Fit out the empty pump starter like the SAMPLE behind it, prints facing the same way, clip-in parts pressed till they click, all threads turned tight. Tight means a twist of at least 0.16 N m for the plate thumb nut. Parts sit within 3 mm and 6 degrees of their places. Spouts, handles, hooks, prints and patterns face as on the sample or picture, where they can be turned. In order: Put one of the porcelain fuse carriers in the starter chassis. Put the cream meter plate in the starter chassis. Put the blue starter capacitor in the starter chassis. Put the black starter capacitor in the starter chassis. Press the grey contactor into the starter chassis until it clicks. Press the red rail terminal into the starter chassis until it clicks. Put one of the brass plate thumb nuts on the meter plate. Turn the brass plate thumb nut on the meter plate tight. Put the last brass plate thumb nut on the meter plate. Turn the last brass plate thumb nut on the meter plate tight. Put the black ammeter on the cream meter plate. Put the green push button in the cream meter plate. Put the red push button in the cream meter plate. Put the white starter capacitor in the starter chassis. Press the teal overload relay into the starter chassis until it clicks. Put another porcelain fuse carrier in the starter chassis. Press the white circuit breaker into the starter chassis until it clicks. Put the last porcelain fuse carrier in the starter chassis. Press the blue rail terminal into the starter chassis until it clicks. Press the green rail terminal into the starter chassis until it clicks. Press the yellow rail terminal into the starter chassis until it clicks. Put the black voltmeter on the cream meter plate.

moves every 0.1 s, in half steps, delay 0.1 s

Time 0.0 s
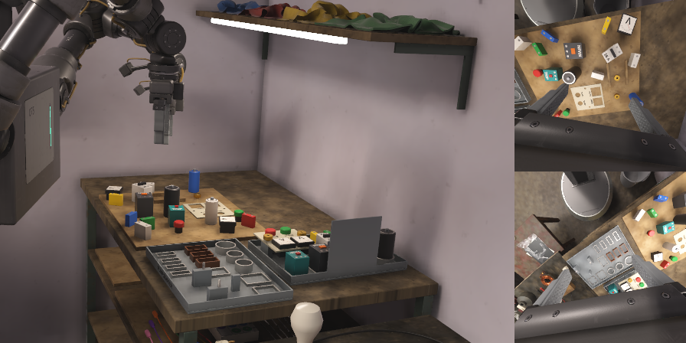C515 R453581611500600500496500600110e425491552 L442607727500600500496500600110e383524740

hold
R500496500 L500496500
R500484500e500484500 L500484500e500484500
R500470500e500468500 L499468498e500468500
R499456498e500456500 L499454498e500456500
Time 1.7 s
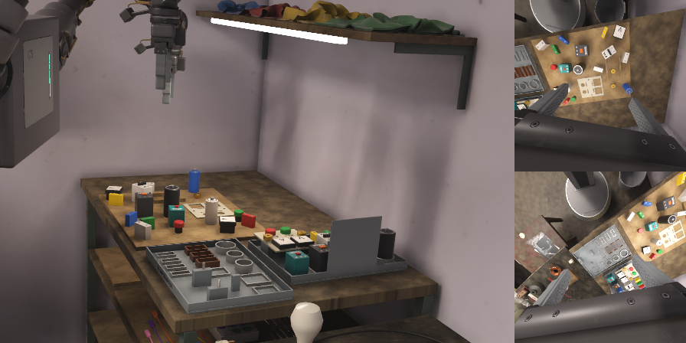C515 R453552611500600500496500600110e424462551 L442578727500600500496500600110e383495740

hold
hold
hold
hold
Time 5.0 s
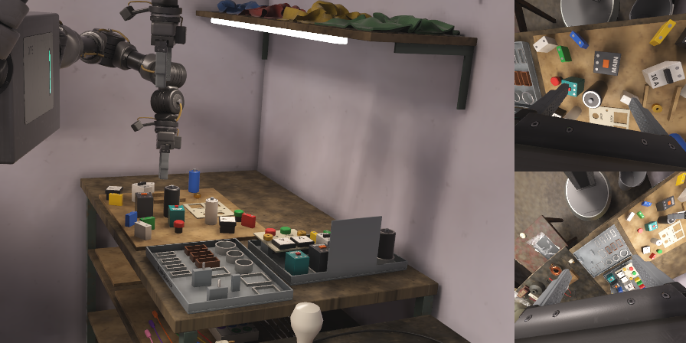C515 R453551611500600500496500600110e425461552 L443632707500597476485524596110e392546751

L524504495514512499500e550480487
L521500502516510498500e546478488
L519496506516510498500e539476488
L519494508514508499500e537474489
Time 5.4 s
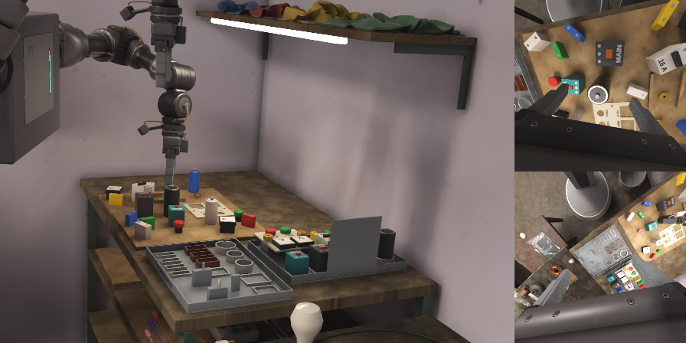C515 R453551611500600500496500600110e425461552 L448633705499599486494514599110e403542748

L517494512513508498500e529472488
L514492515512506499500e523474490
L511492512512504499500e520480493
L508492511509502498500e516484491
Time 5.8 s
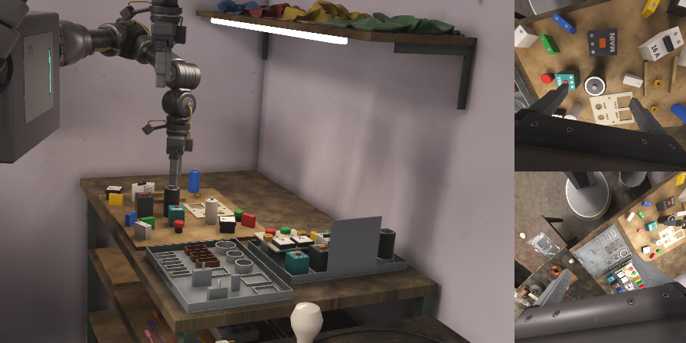C515 R453551611500600500496500600110e425461552 L451632707499600494499506600110e409537746

L506496508506502498500
L504498505503502500500
hold
hold
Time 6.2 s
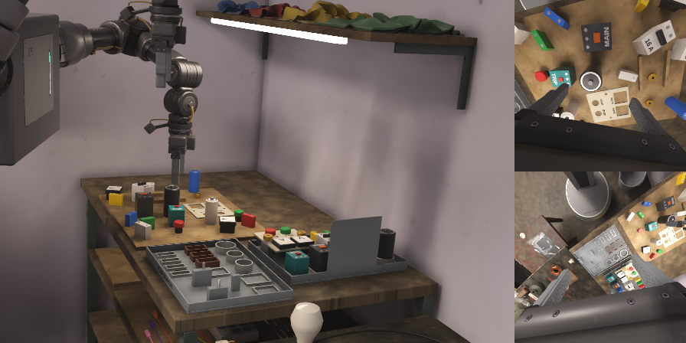C515 R453551611500600500496500600110e424461551 L453631710500600500501500600110e411535745

hold
L498500504500500500460
L494500512500500500460
L486498531502500499460
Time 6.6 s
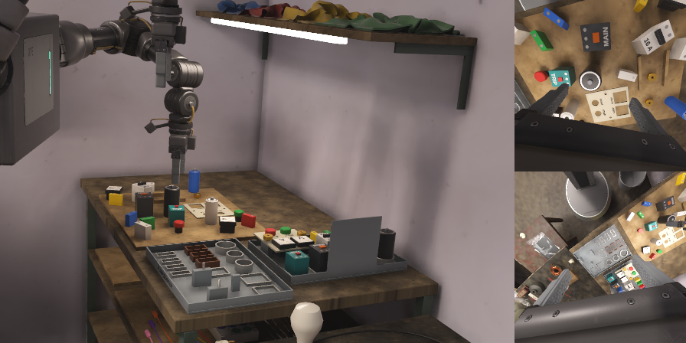C515 R453551611500600500496500600110e424461551 L453631710500600500502500600107e411535745

L478498547502500499462
L472500559
L471504562
L478516547
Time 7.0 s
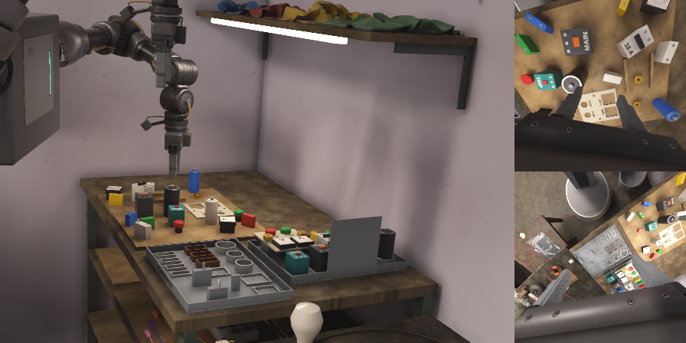C515 R453551611500600500496500600110e424461551 L448631720500600500502500600062e403536748

L487528530
L494538512
L498542504
L500534500
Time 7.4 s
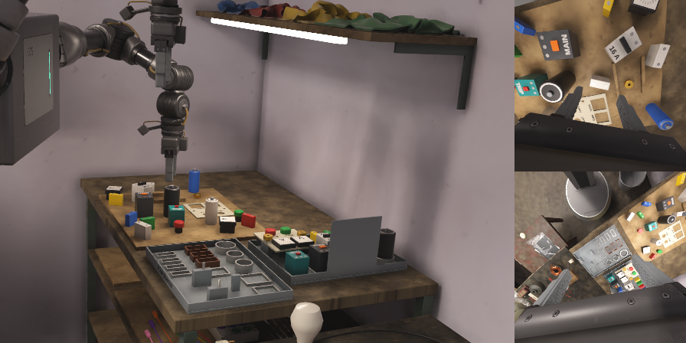C515 R453551611500600500496500600110e424461551 L445637726500600500502500600062e398539750

L500520500
hold
hold
hold
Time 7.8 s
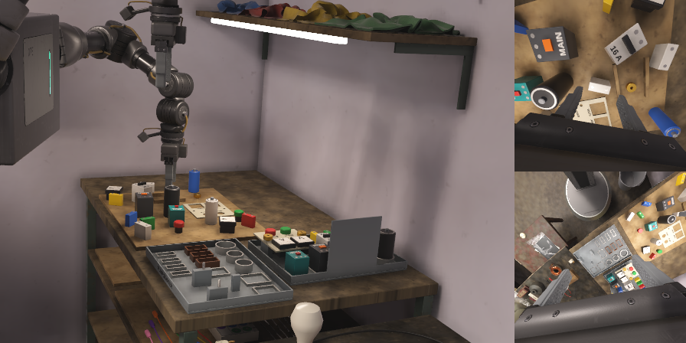C515 R453551611500600500496500600110e424461551 L445641726500600500502500600062e399540749

hold
hold
R505500496500502500500 L502506499
R510500490500504500500 L502516499500502500500
R528500471500510500500 L502534499
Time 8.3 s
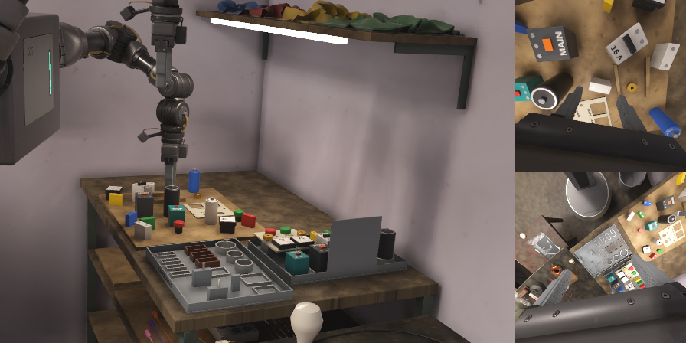C515 R453551611500600500497500600110e425461551 L446642726500600500502500600062e399541749

R547500449500518500500 L500546500
R571500421500526500500 L499548498e509526496
R586500398500534500500 L500538497e503526498
R588500378500538500500 L500524497e502516499
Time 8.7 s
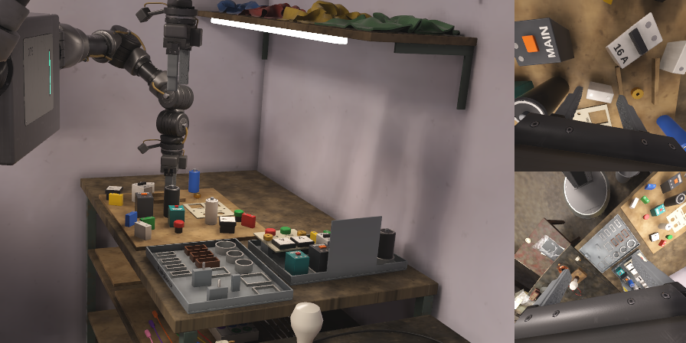C515 R464551599500600500511500599110e428461545 L446651726500600500503500600062e402544748

R583500364500540500500 L500512500500500500471e502506499
R573500357500540500500e522512410 Le502500499
R565500353499542498500e522518403
R553502352499540498500e522526396 L499492498
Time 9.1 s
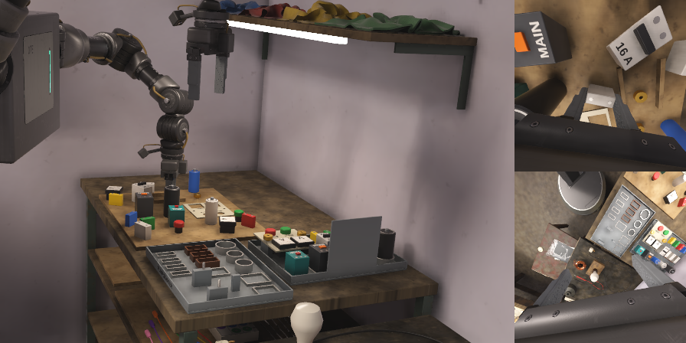C515 R481551572500600501539500592110e433462529 L446653726500600500503500600045e403546748

R543500347499540498500e516530392 L499480498
R530498344498542501500e510534387 L500456500
R521498342497542500500e502540386 L500430497
R508498338499542498500e485534391 L502408489500504500500
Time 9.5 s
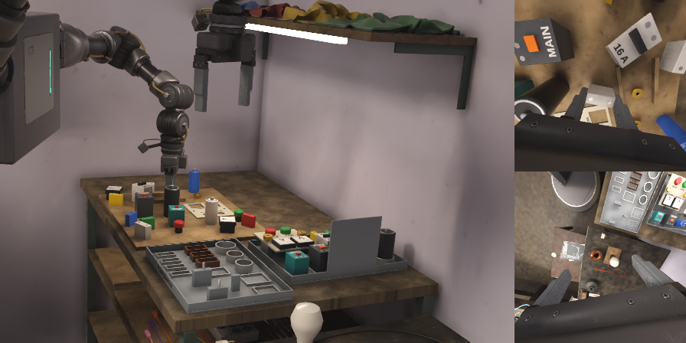C515 R489551541500600500564500577110e437469506 L446647726500600500503500600045e401545749

R495500341499540498500 L505406476500508500500
R483498342497540500500 L515418451500518500500
R475498344498540501500 L524442422500528500500
R467498350498540501500 L533468397501538502500
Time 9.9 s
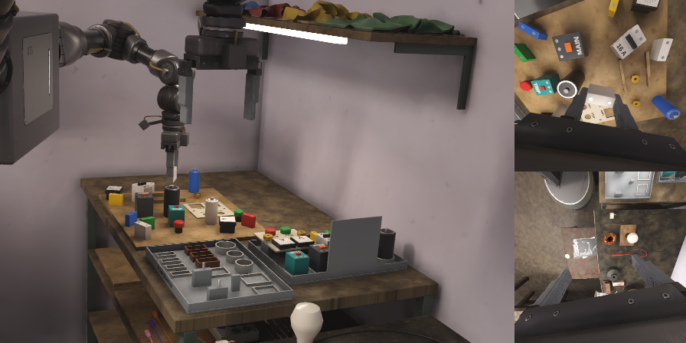C515 R488551509500600500583500556110e431474485 L448630718501600500511500599045e399539749

R461500362498536501500 L539488383500544503500e606480458
R462500386497530500500 L540498374498548501500e615482443
R465498414499524498500 L539500373500548500500
R477498452499514498500 L537500377500546500500
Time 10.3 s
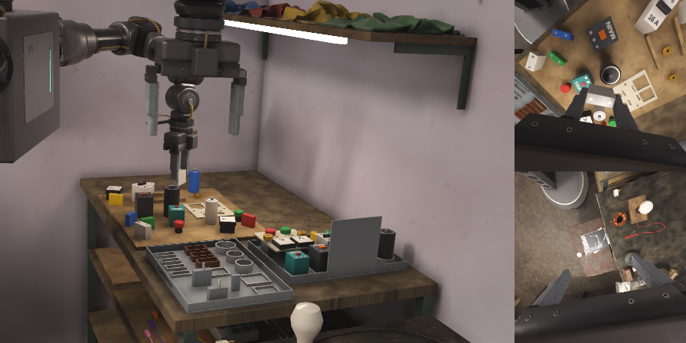C515 R480552482500600500594500535110e421478470 L455627695500600500541500591045e419535741

R489498478499508498500 L539498375497546500500
L538500378497546500500e597494406
L540504374500548500500e599482392
L540514377500548500500e591484381
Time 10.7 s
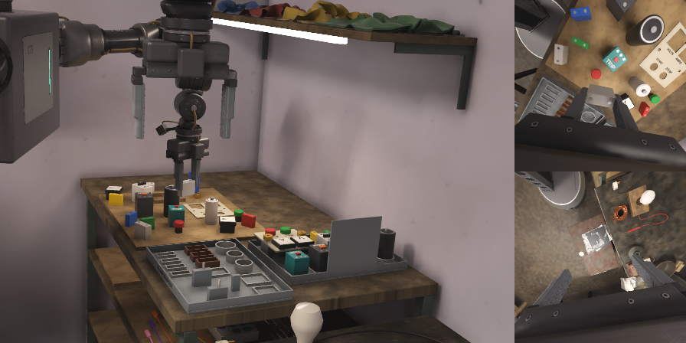C515 R478552478501600500595499530110e417481465 L463627669500600500569500573045e441535724

L538526378500544500500e578502384
L534550389499540498500e562534393
Re501504502 L527572409499534498500e545562411
L519582443499524498500e527572437
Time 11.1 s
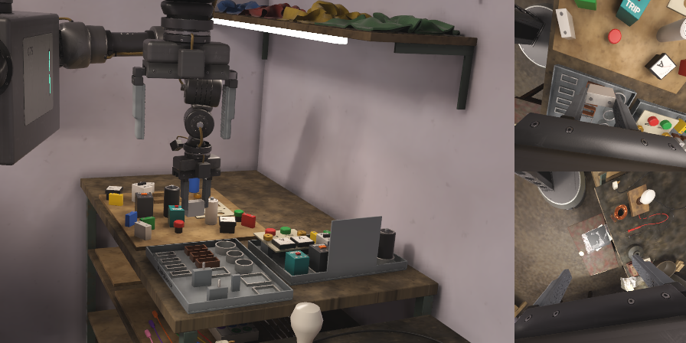C515 R478552477501600500595499530110e417481465 L471635645500600500587500548045e458535700

L510574470499512498500
L504552489499504498500
L500530500
L500508503500500500500
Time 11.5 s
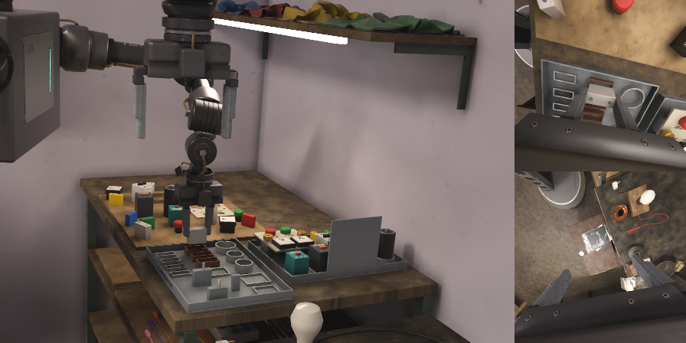C515 R478552478501600500595500530110e417481465 L473647639500600500591500541045e462547690

hold
hold
L500500500
L500500500
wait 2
L498504501
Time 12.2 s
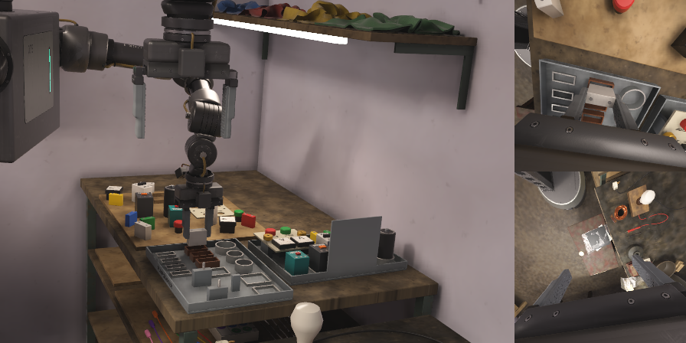C515 R478552478501600500595499530110e417481465 L473648639500600500591500541045e462549690

L498508501
L500510500
L500508500
L500508500
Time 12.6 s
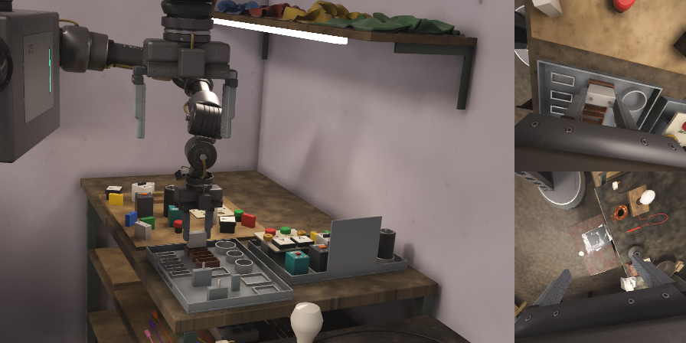C515 R478552478501600500595499530110e417481465 L473650639500600500591500541045e462550690

L500510500
L500512500
L498514501
L498520501
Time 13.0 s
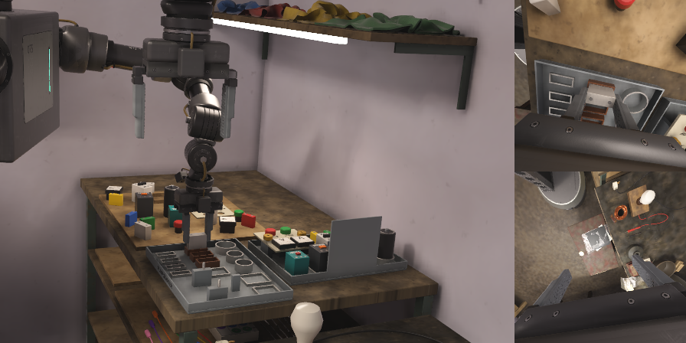C515 R478552478501600500595499530110e417481465 L473651639500600500591500541045e462551690

L498522501
L498524501498500501500
L498528501
L500534503
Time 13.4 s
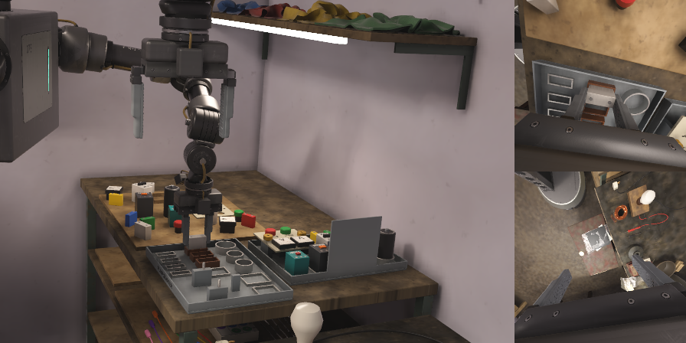C515 R477552478501600500595499530110e417481465 L473653639501600500591499541045e461552690

L500538503
L500538503
L500536503
L500538503
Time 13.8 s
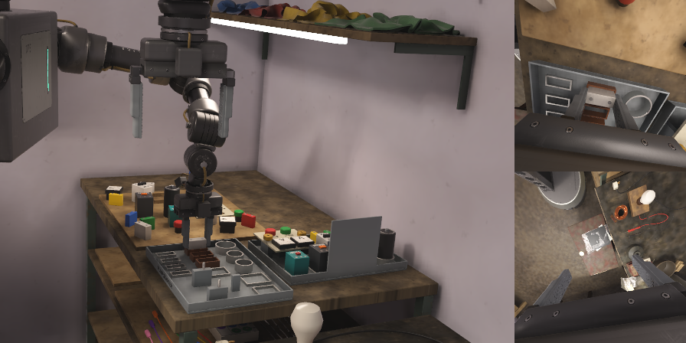C515 R477551478501600500595499530110e417481465 L473655639500600500591500541045e461554690

hold
hold
L498522501
L500510500
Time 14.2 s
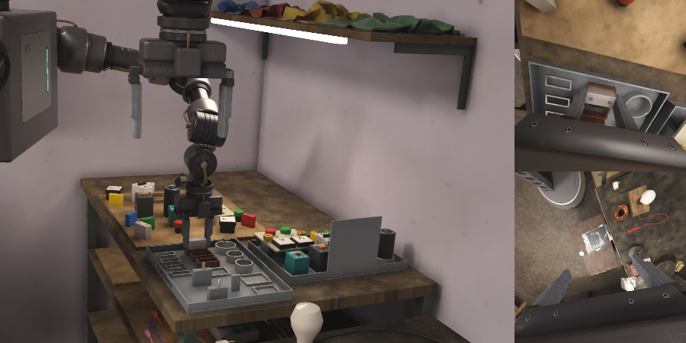C515 R477552478501600500595499530110e417481464 L473655639500600500591500541045e461554690

L500504500
L500500500499500498510
L500500500499500498508
hold
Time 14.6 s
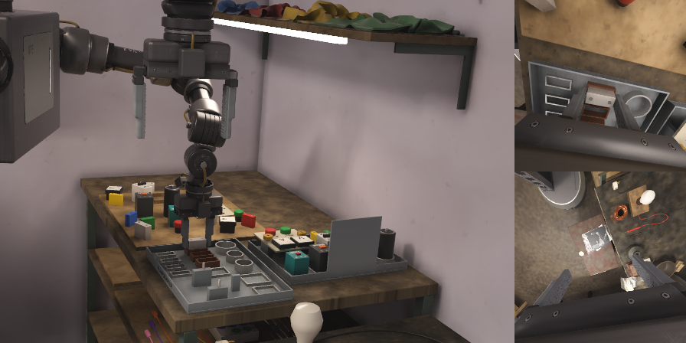C515 R478552478501600500595500530110e417481465 L473655639501600500591500541055e461554690

hold
L500498500
hold
L500496500
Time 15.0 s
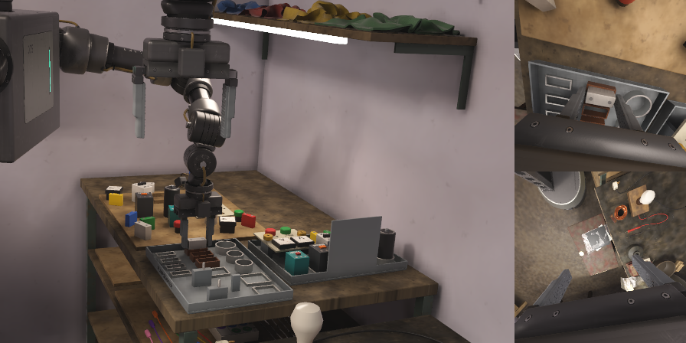C515 R478552478501600500595499530110e417481465 L473654639501600500591499541053e461554690

L500490500e503486500
L498478501
L499452506
L501428514
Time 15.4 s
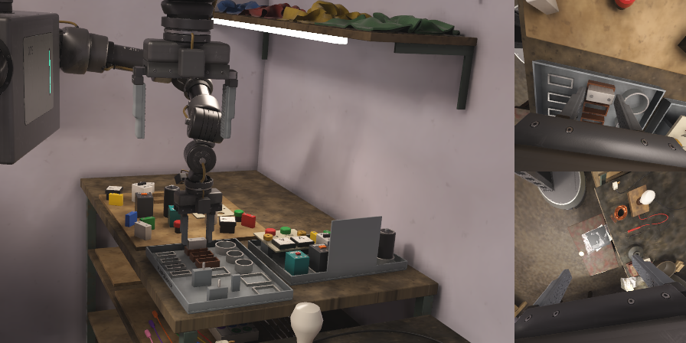C515 R478552478501600500595499530110e417481465 L473652639501600500591499541053e461551691

L500422543
L497434572
L498458604e455460589
L498482627501500502470e444472598
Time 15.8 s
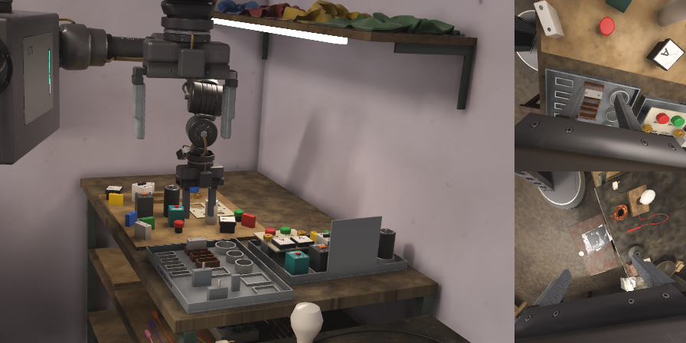C515 R478552478501600500595499530110e417481465 L473637649501600499591499541053e458541700

L498498640
L498500637
L497500635
L497500635
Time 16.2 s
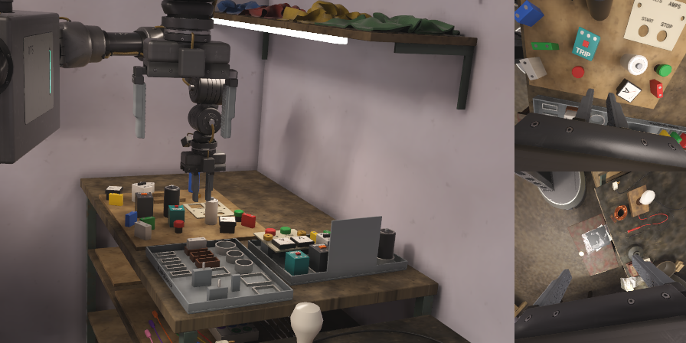C515 R478552478501600500595500530110e417481465 L472636677500600500591500541023e445537720

L498500637e428490564
L498502637
L499512638
L497526632
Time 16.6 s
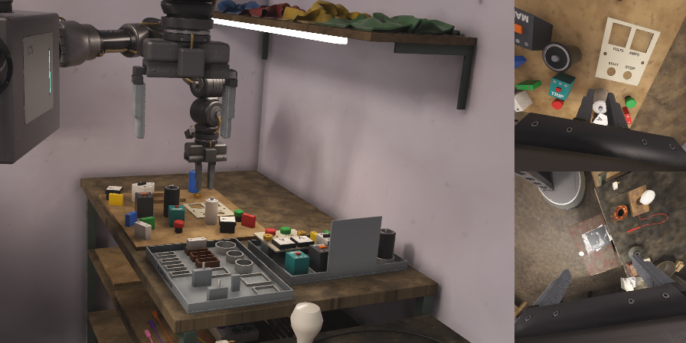C515 R478552478501600500595499530110e417481465 L472636705500600499591500541023e430536734

L498542617
L498552597
L498544564
L500528533
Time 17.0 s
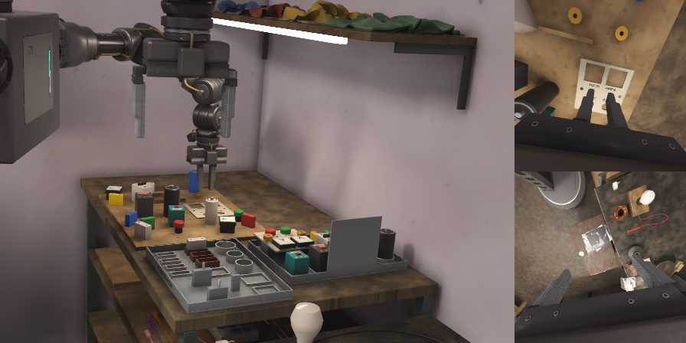C515 R478552478501600500595499530110e417481465 L471645728500600499591500541023e422541740

R499500498 L502510509
hold
hold
hold
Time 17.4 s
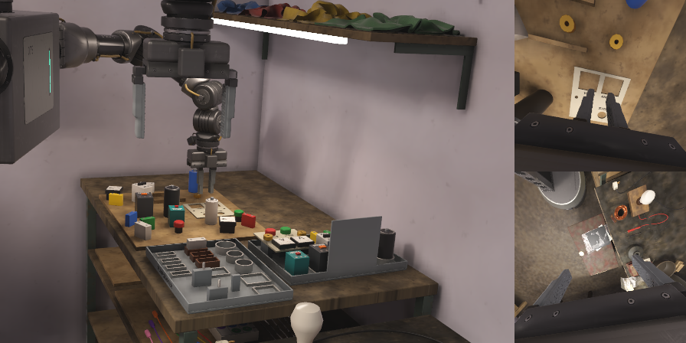C515 R478552478501600500595499530110e417481465 L471647730500600500591500541023e421543740

hold
L500508500
L500516500
L500532500e514512492
L502544499
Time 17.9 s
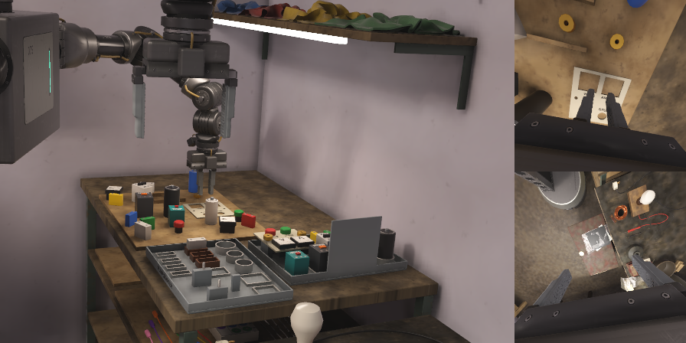C515 R478552478501600500595499530110e417481465 L471648730500600500591500541023e422543740

L500544500
L500536500
L500522500
L499512498500500500477
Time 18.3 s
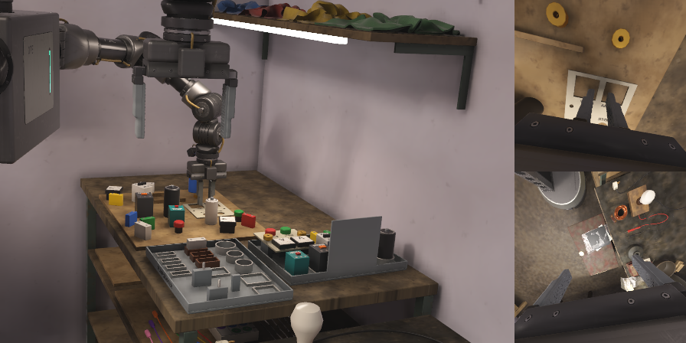C515 R478552478501600500595500530110e417481465 L472657730500600500591500541023e424547737

L500504500
hold
hold
hold
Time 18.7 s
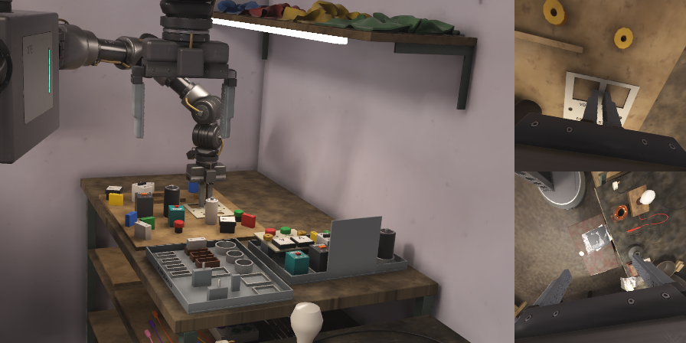C515 R478552478501600500595499530110e417481465 L471658730500600500591500541009e425548737

hold
L500500500
L500494500
L500482500
L500454500
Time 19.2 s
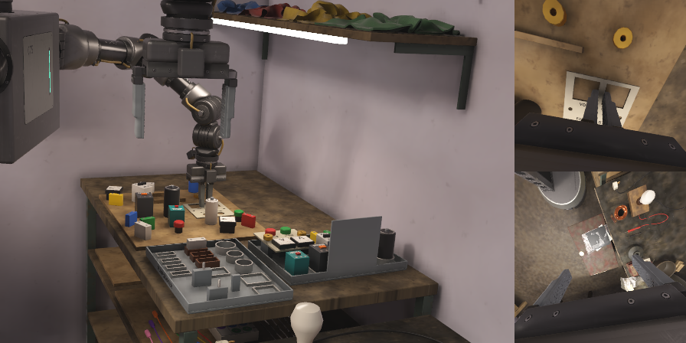C515 R478552478501600500595499530110e417481465 L471658730500600500591500541009e425548737

L500428497
L502412486500504500500
Re498500501 L505412466500510500500e495450504
L510434437500520503500
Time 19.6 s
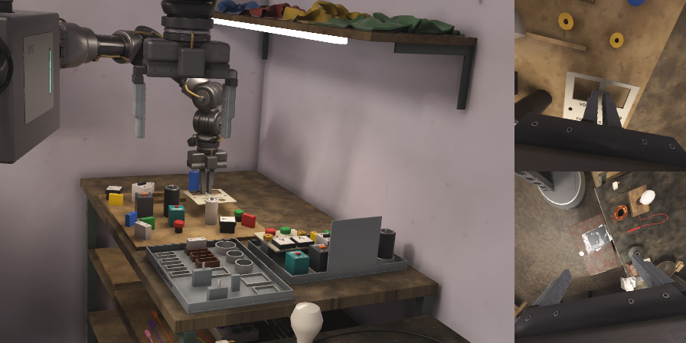C515 R478552478501600500595500530110e417481465 L472648730501600500591499541009e421542740

L514462409500528503500
L519484386501534502500
L522494373500540500500
L520500367498542501500e572492443
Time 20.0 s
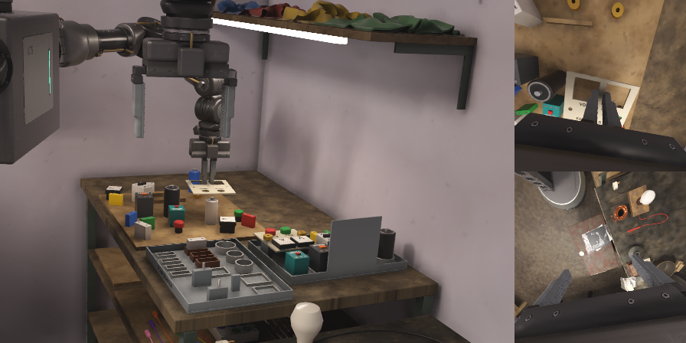C515 R478552478501600500595499530110e417481465 L474636716500600500596500526009e427536736

L518500368497542500500
L520500367499540498500
L520500367500540500500
L521498369500540500500e570498414
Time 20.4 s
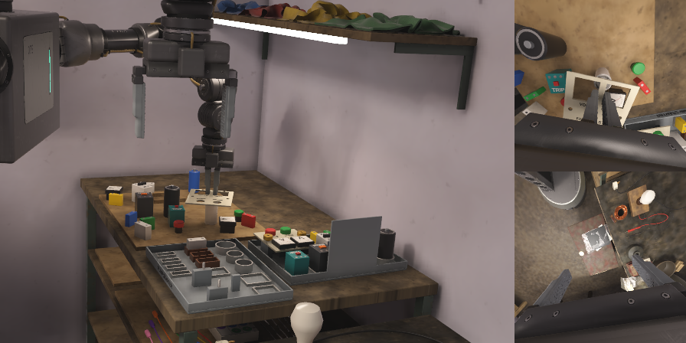C515 R478552478501600500595499530110e417481465 L478636686500600500600500494009e442535723

L519498370498542501500e566496408
L519500370498542501500e563496397
L519500370500540500500
L519500370499540498500
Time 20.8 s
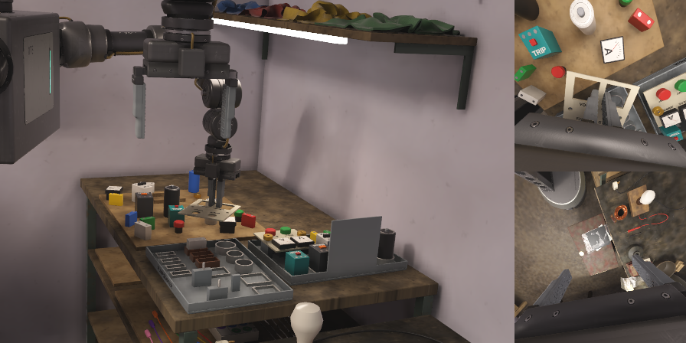C515 R478552478501600500595500530110e417481465 L482636662500600500595500468009e456535704

L519500370499540498500
L519498370499540498500
L521498369500542500500e528500374
L519498370500542500500e518500368
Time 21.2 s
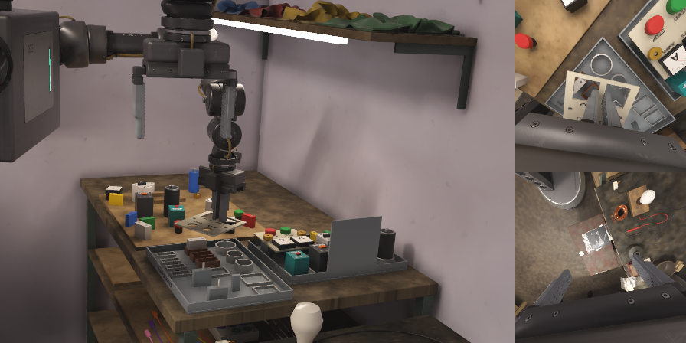C515 R478552478501600500595500530110e417481465 L487636632500600500580500440009e465536681

L519500370500540500500e511502372
L520504367499540498500e502508370
L519516376499540498500e492518370
L515528391499534498500e485526381
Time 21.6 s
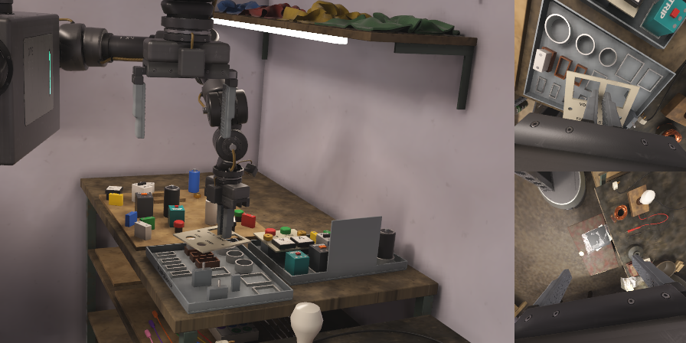C515 R478552478501600500595499530110e417481465 L491636609500600501562501422009e468537653

L514538412500526500500
L511536444500518500500
L505524471497510500500
hold
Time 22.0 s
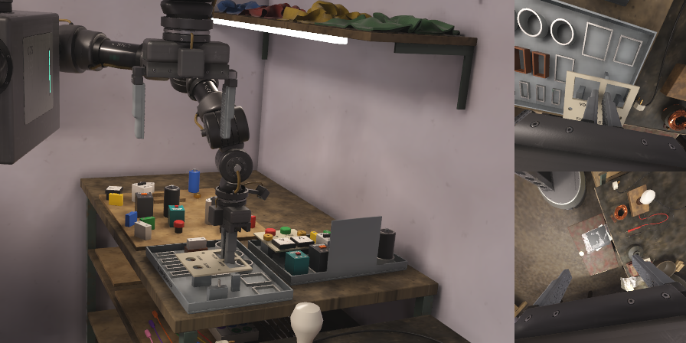C515 R478552478501600500595499530110e417481465 L494643587499600501542501409009e464543631

hold
L500500503500500500500
hold
hold
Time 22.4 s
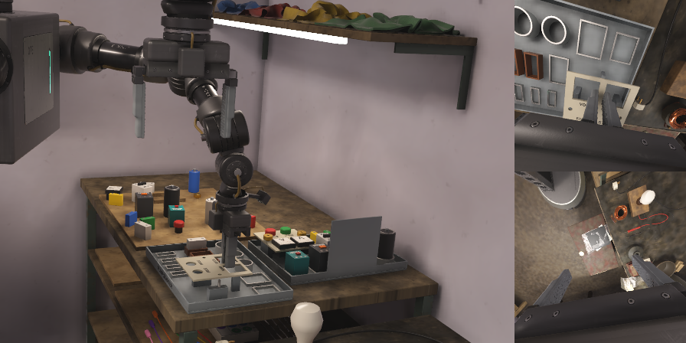C515 R478552478501600500595500530110e417481465 L494644586500600499541500409009e464544631

L500504500
L500508503502500499500
L500510503
L500508500
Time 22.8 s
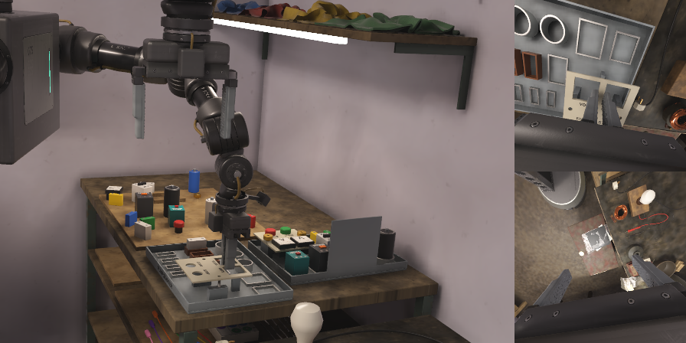C515 R478552478501600500595499530110e417481465 L494645586500600500540500409009e464545630

L500508500e500516500
L499508498e500522503
L498512501
L500514503
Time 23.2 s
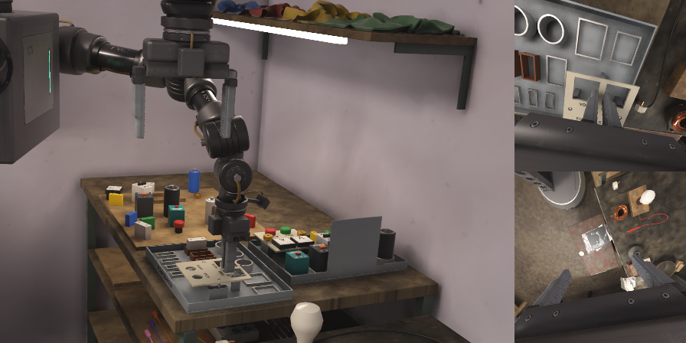C515 R478552478501600500595499530110e417481465 L494647586501600501540500408009e463548630

L498514501
L500510500
L500506500
L500504500
